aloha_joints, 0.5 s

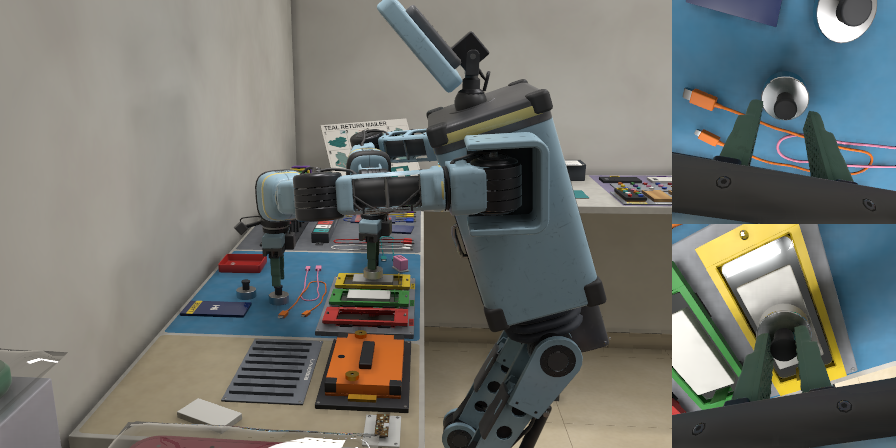R joints 101 34 -99 135 -104 85 -69, 297 -108 923, 1 0 -100, -16 -99 0, 21. L joints 105 6 -100 72 -90 78 -113, 523 -7 914, 0 0 -100, 2 -100 0, 38. Torso joints 468. Base. Camera 170 1534 1486, 13 -95 -27, -99 -13 -2
[1.835, 0.104, -1.754, 1.254, -1.564, 1.369, -1.964, 0.35, 1.769, 0.589, -1.731, 2.351, -1.812, 1.487, -1.203, 0.19, 0.468, 0.000, 0.000, 0.000]

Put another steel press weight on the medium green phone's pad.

[1.792, 0.091, -1.775, 1.220, -1.591, 1.332, -1.977, 0.35, 1.759, 0.589, -1.740, 2.346, -1.828, 1.481, -1.204, 0.00, 0.468, 0.000, 0.000, 0.000]
